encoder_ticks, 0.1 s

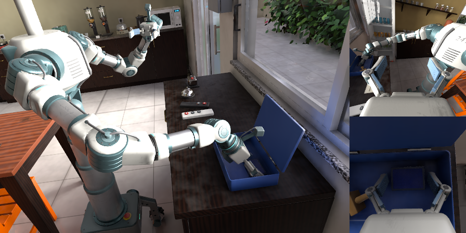R joints 57 42 -68 69 -131 47 34, 686 -341 16, 60 0 -80, -1 -100 -1, 92. L joints 38 37 -7 115 -47 83 -33, 353 131 412, -29 -96 -7, -96 28 9, 96. Torso joints 468. Camera 425 -899 582, 2 87 -50, 99 -9 -12
2700,2530,1274,2837,552,2587,2438,92,2484,2469,1963,3362,1518,2987,1670,96,468

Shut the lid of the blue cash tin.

2707,2538,1268,2851,555,2594,2445,92,2485,2469,1963,3362,1518,2987,1671,96,468
